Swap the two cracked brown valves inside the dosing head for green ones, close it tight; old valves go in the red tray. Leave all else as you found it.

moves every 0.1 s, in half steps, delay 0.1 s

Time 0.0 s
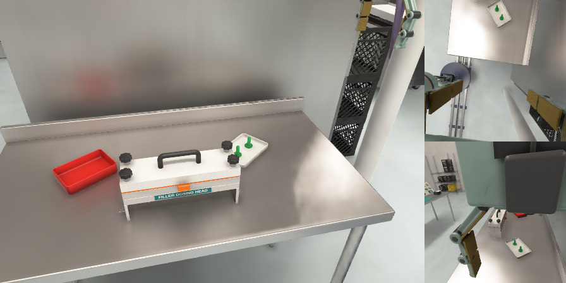C535 R628572504500600500477500597176e673409428

hold
B503500500
B511500500
B523500500
B534500500
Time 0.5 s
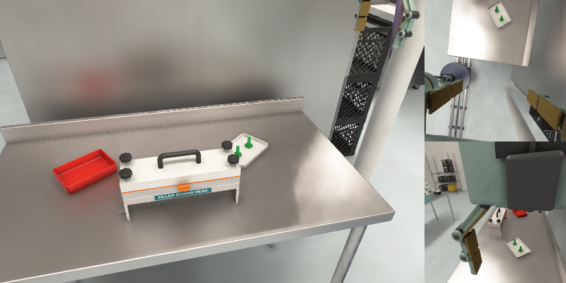C535 R626572504500600500477500597176e671409428

B544500501
B552500501
B558499500
B562499500
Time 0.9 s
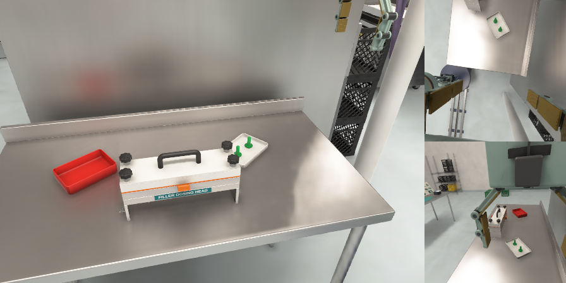C535 R606572499500600500477500597176e654409424

B563500500
B562500501
B559500501
B555500500
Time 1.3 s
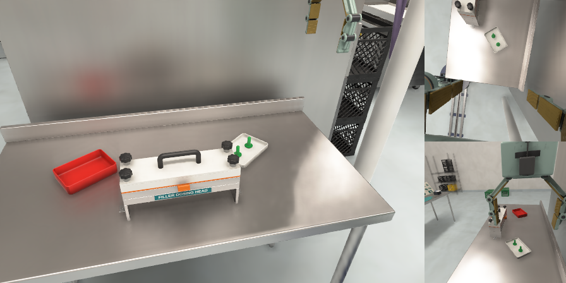C535 R580572493500600500477500597176e628409418

B548499500
B540499500
B529500501
B518500501
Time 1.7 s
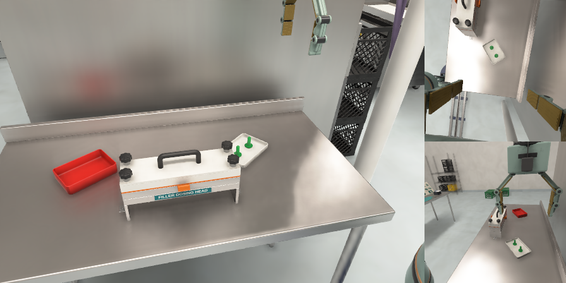C535 R561572488501600500477500597176e607409413

hold
hold
hold
hold
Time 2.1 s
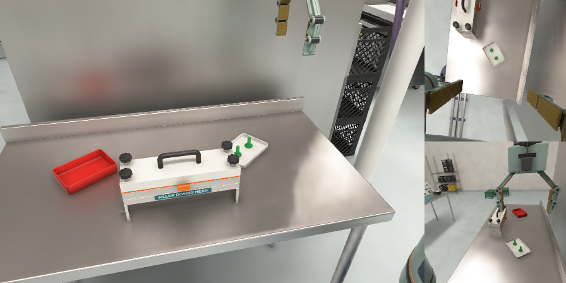C535 R558572488500600500476500597176e603409412

hold
hold
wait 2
Re503504495
R500498500e506510492
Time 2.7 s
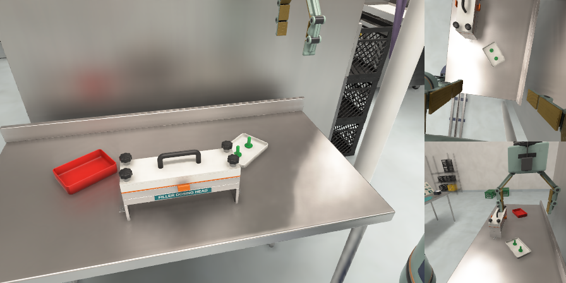C535 R558572488500600500476500597176e603409412

Re507514489
Re506514487
Re508518487
Re508522485
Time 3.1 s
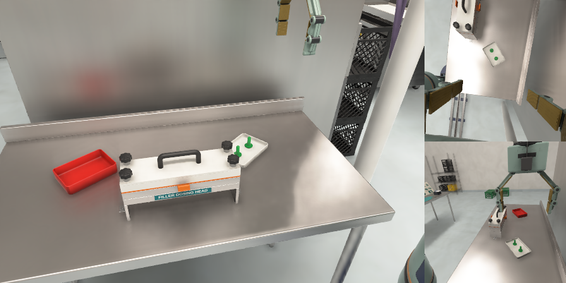C535 R558572488500600500476500597176e604411410

Re510526484
Re511528482
Re511530482
Re511532482
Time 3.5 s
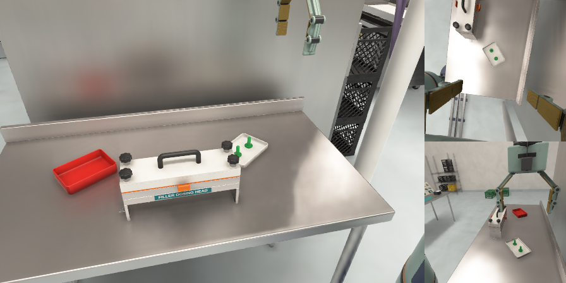C535 R558572488500600500476500597176e606416406

Re511532482
Re511534482
Re511534482
Re510536484
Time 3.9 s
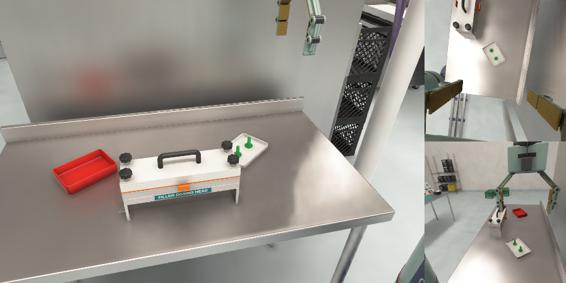C535 R558572488500600500476500597176e609423402

Re510536484
Re510536484
Re510536484
Re508536487
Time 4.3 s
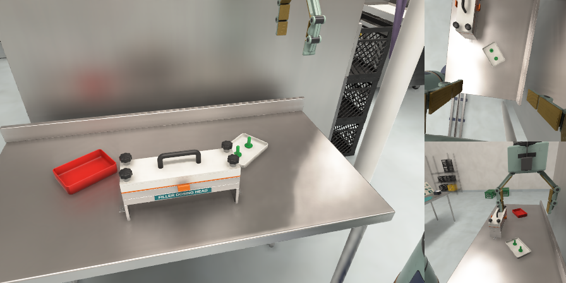C535 R558572488500600500476500597176e611431398

Re506536487
Re507534489
R500502500e506528492
Re504522494
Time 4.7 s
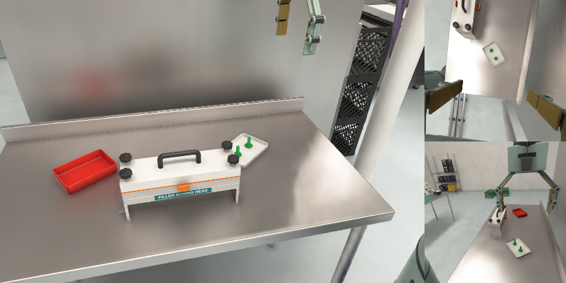C535 R558572488500600500476500597176e613438395

Re503518495
hold
Re501512497
hold
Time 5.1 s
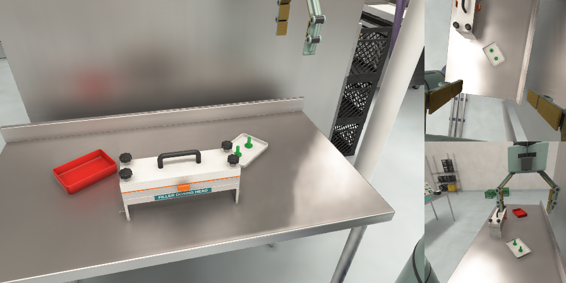C535 R558572488500600500476500597176e614442394

hold
hold
R500502500
hold
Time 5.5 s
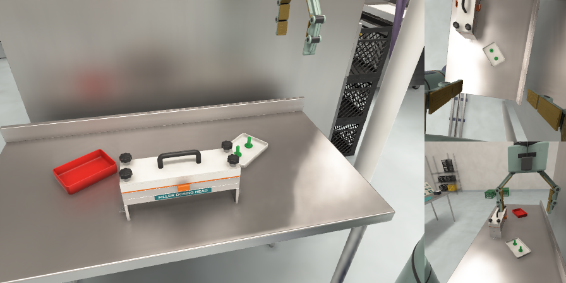C535 R558571488500600500476500597176e614443393

hold
R486506484500520500460
R472510465500542500460
R455516447500558500460
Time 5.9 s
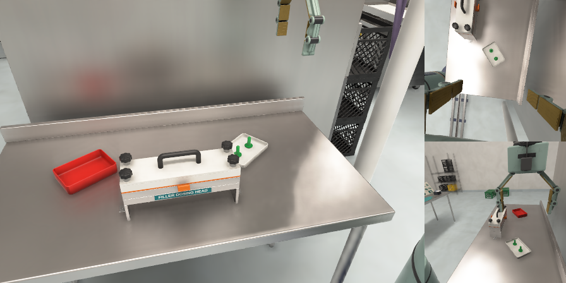C535 R557572487500600500482500598176e614443393

R448520439500564500500
R442522433498566501460
R443522430499566503460
R444524432499564503460
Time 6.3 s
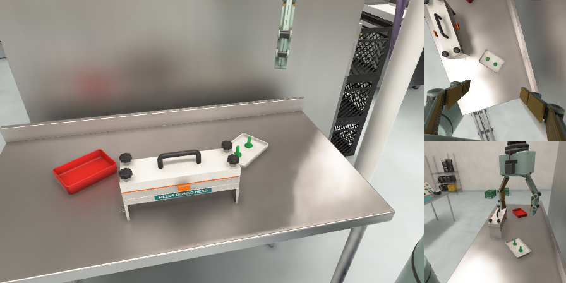C535 R547576474501600501528499596138e610442388

R444526432499564503460
R443528435497566503460
R444530432497566503460
R445530436497564503460
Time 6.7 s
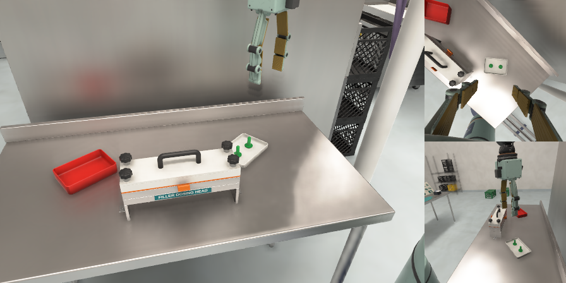C535 R535582460501600501570498571097e606442384

R445534436499564503462
R447538435499566503500
R447540435497566503500
R448546439497566505500
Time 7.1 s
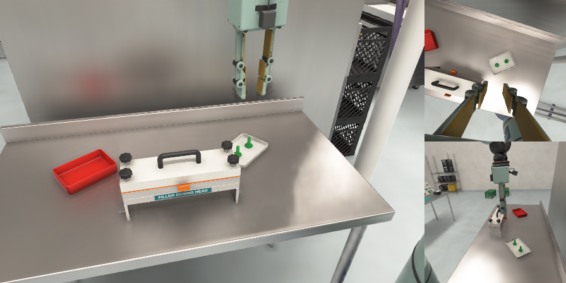C535 R523589446502600502595498531045e600443381

R449552441497568505500
R453562446497570503500
R460572454499570503500
R475566470499552503500
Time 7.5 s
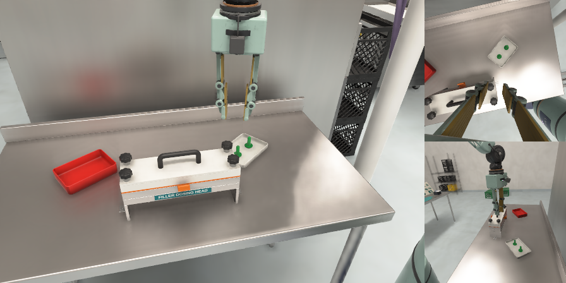C535 R512600433501600501598499480045e590445380

R489548485497528503500
R497528499497510505500
hold
hold
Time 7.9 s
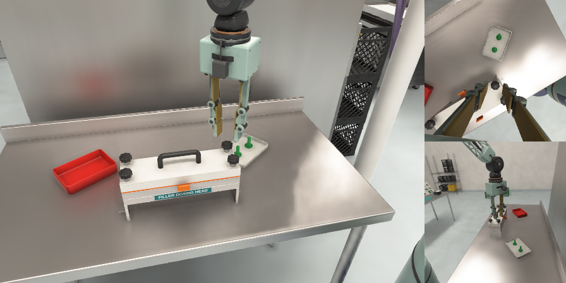C535 R509611429501600500590499456045e584448382

hold
hold
hold
hold
R499514498
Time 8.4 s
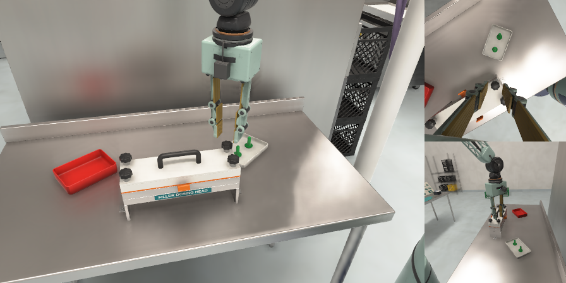C535 R509611429500600500590500456045e584448382

R499528498
R497538499
R500536500
R500530500
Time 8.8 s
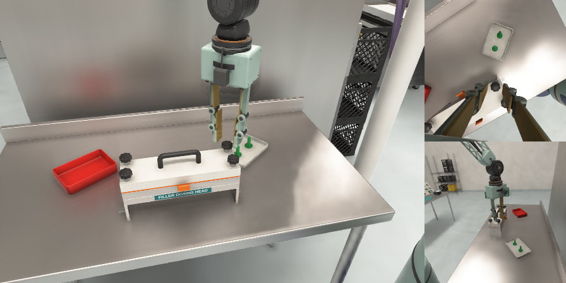C535 R509616429500600500590500456045e581450384

R500522500500500500500
hold
R500502500
hold
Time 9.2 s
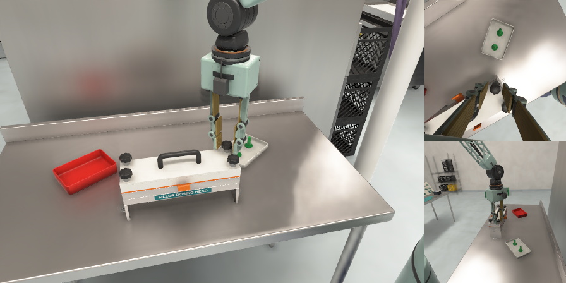C535 R509621429500600500590500456045e578451386

R500500500500500500460
R500500500500500500460
R500500500500500500460
R500500500500500500468
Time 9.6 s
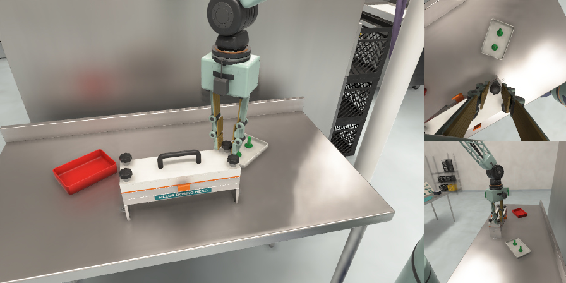C535 R509621429500600500590500456032e578451386

hold
hold
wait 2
R500500500500468500500
R500500500500434500500
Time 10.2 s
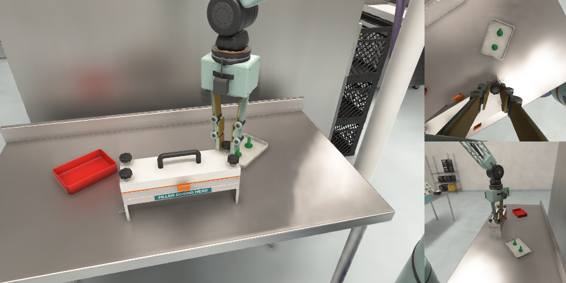C535 R509621429500600500590500456030e578451386

R500500500500420500500
R500500500500422500500
R500500500500422500500
R500500500500422500500
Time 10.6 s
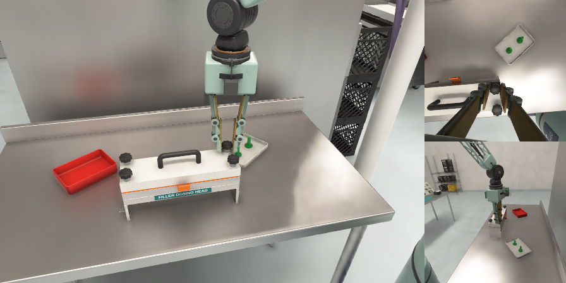C535 R509621429500600500600500508030e578451386

R500500500500422500500
R500500500500422500500
R500500500500422500500
R500500500500420500500
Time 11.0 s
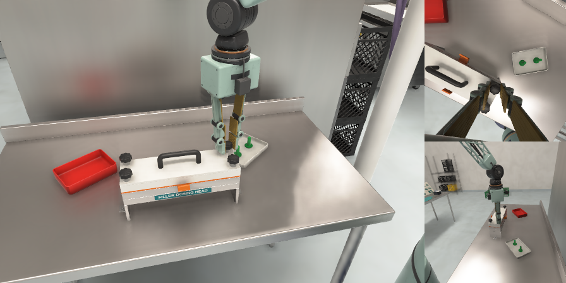C535 R509621429500600500579500561030e578451386

R500500500500422500500
R500500500500422500500
R500500500500422500500
R500500500500422500500
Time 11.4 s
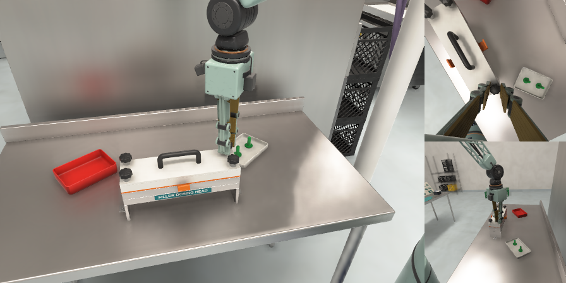C535 R509621429500600500532500595030e578451386

R500500500500420500500
R500500500500420500500
R500500500500422500500
R500500500500422500500
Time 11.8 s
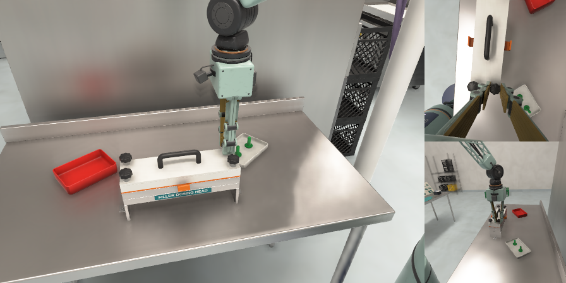C535 R509621429500600500474500596030e578451386

R500500500500422500500
R500500500500422500500
R500500500500422500500
R500500500500422500500
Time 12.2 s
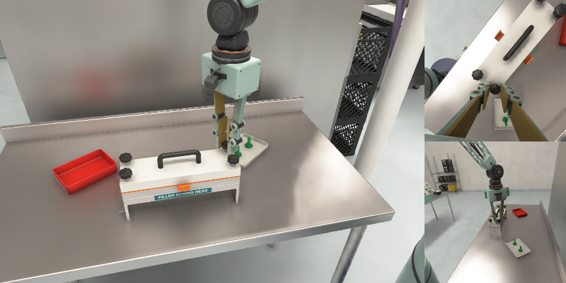C535 R509620429500600500425500566030e579451386

R500500500500422500500
R500500500500420500500
R500500500500420500500
R500500500500422500500
